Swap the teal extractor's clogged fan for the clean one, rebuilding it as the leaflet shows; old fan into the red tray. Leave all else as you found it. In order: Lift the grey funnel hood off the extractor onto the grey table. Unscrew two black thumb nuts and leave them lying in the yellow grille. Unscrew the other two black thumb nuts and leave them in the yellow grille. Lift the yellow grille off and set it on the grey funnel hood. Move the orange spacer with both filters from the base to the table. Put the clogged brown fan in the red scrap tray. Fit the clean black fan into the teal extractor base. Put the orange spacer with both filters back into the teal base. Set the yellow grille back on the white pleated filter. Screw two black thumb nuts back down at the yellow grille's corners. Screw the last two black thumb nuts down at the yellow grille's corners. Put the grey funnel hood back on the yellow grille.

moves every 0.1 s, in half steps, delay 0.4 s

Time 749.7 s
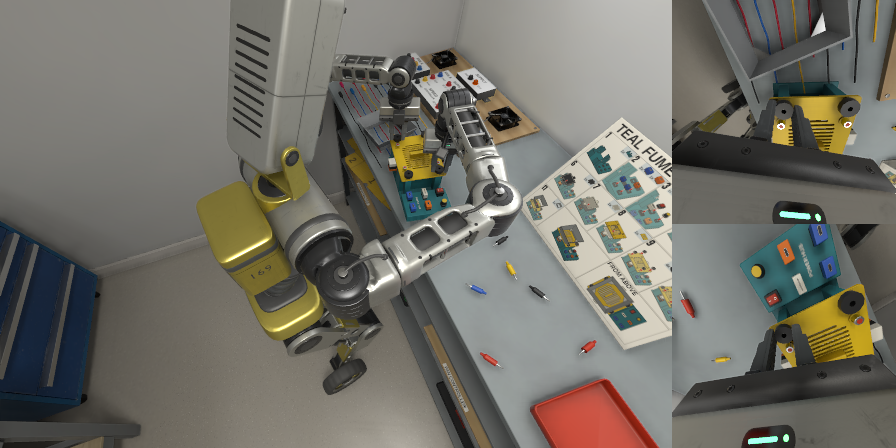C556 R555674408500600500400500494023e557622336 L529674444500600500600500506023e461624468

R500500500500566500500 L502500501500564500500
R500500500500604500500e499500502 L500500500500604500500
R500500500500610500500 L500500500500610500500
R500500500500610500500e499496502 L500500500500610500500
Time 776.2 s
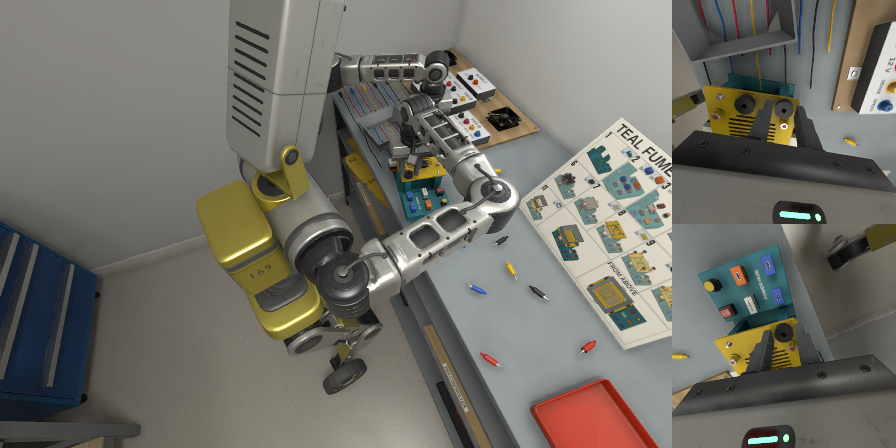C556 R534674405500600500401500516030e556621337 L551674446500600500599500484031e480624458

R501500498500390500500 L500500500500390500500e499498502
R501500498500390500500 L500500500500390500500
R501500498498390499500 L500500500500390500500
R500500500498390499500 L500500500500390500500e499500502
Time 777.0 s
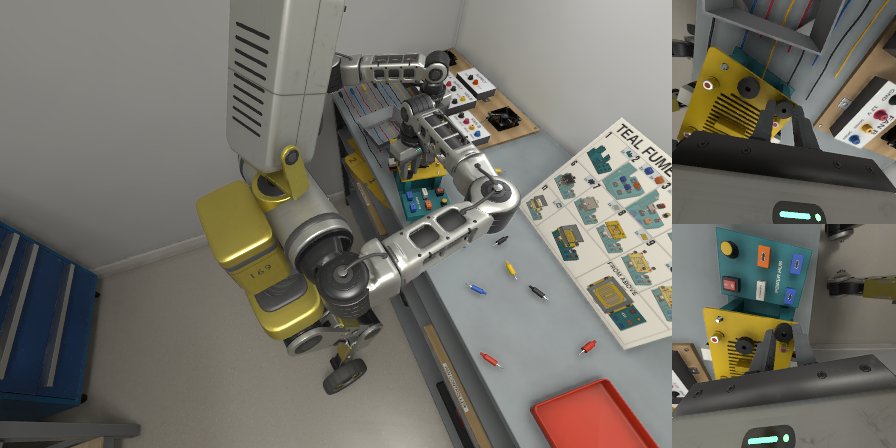C556 R534674405500600500426500433025e556621337 L551674446500600500574500567025e480624457

R500500500500608500500 L500500500500608500500
R500500500500610500500 L500498500500610500500
R500500500500610500500e501498498 L500500500500610500500e499498502
R500500500500610500500 L500500500500610500500
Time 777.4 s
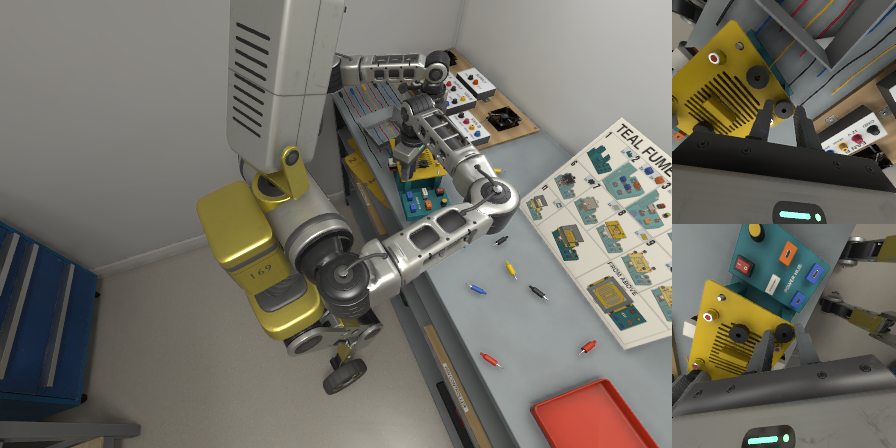C556 R534674405500600500422500438030e556622337 L551674446500600500578500562030e480624457

R500500500500594500470 L500500500500594500470
R500500500500518500500 L500500500500518500500
R500500500500436500500e501498498 L500500500500436500500e499498502
R500500500500398500500 L500500500500398500500
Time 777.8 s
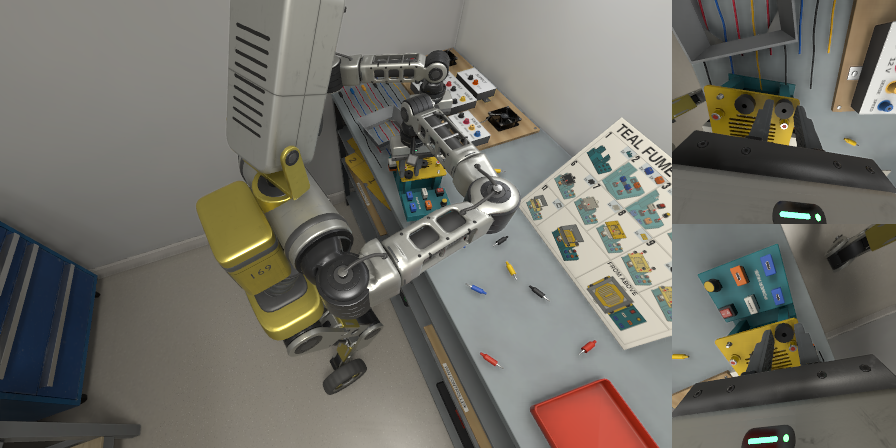C556 R534674405500600500401500516030e556621337 L551674446500600500599500484030e480624458

R500500500500390500500 L500500500500390500500
R500500500500390500500e500500500 L500500500500390500500e502498501
R500500500500390500500 L500500500500390500500
R500500500498390499500 L500500500500390500500
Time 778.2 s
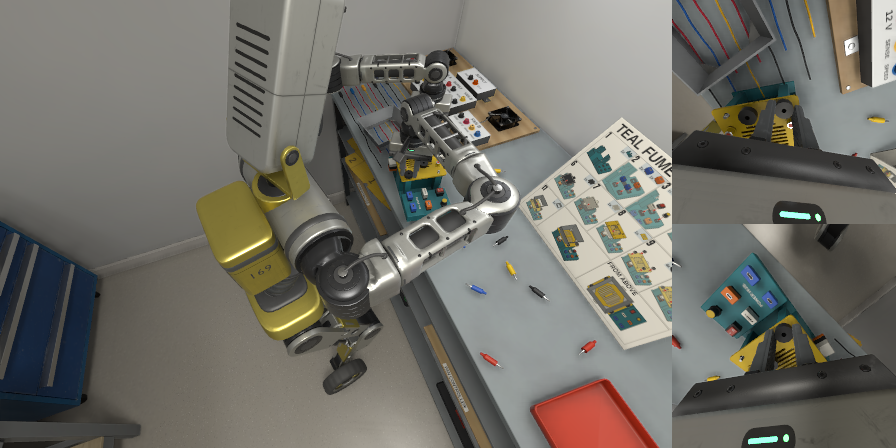C556 R534674405500600500401500511024e556621337 L551674446500600500599500489024e480624457

R500500500498404499510 L500500500500404500510e499498502
R500500500500482500506 L500500500500482500506
R500500500500566500500e501498498 L500500500500566500500
R500500500500602500500 L500502500500602500500
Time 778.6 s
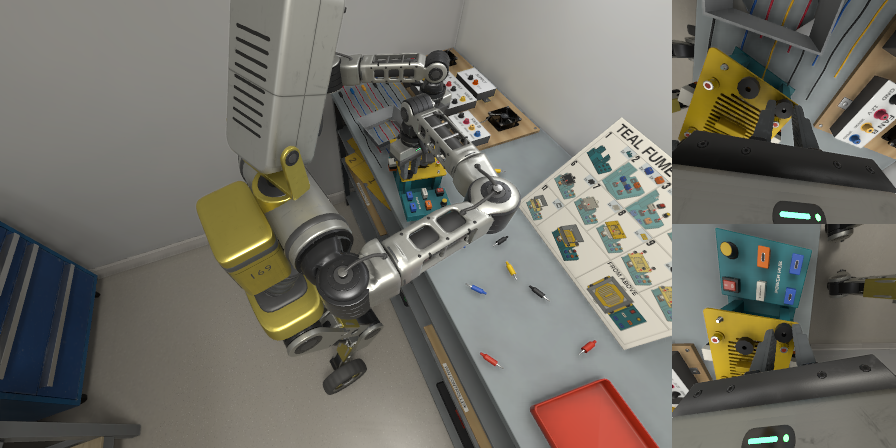C556 R534674405500600501425500433024e556622337 L551674446500600500575500566024e480624457

R500500500500610500500e501496498 L500500500500610500500
R500500500500610500500 L500500500500610500500
R500500500500610500500 L500500500500610500500e499494502
R500500500500610500500 L500500500500610500500
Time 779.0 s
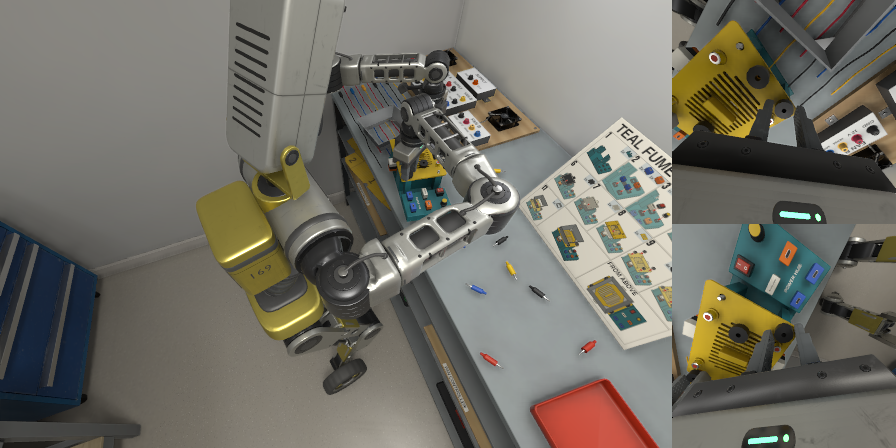C556 R534674405500600500422500438030e556622337 L551674446500600500578500562030e480624457

R500502500500594500470 L500498500500594500470
R500500500500518500500e501496496 L500500500500518500500
R500500500500436500500 L502500501501436498500e499498502
R500500500500396500500 L502500501500396500500
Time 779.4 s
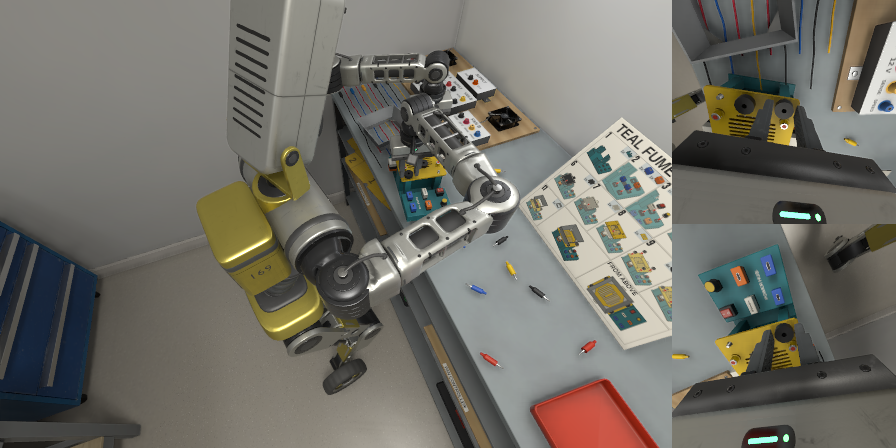C556 R534674405500600500401500516030e556621337 L551674446500600500599500484030e480623458

R500500500500390500500 L502500501500390500500
R500500500500390500500 L502500501501390498500e499500502
R500500500500390500500 L502500501501390498500
R500500500500390500500 L502500501500390500500
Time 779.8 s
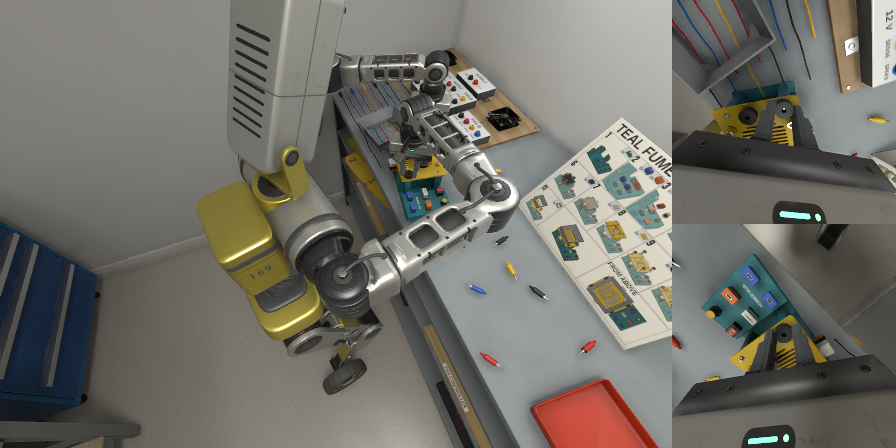C556 R534674405500600500401500511023e556621337 L551674446500600500599500489023e480623457

R500500500500404500510 L502500501500406500510e499498502
R500500500500482500507 L502500501501482498507
R500500500500566500500e501494498 L500500500500564500500
R500500500500604500500 L498502499500602500500
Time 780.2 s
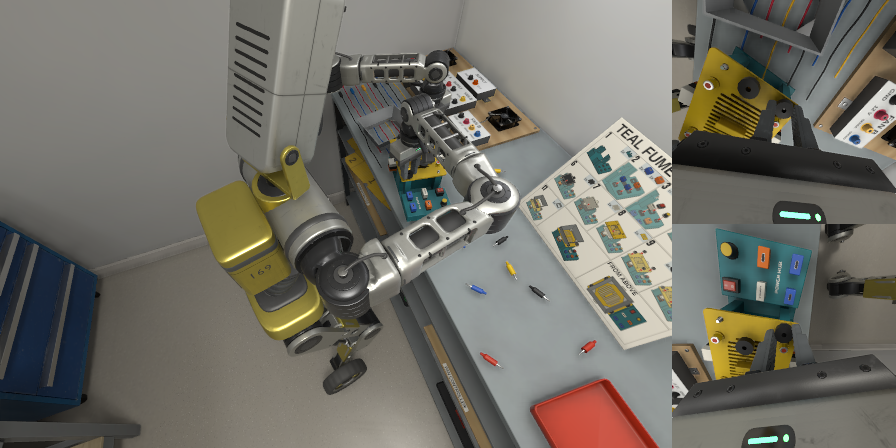C556 R534674405500600500425500433023e556622337 L551674446500600500575500566023e480624457

R502500501500610500500 L500502500500610500500
R500500500500610500500e501498498 L500500500500610500500
R500500500500610500500 L500500500500610500500
R500500500500610500500e501494498 L500500500500610500500e499496502
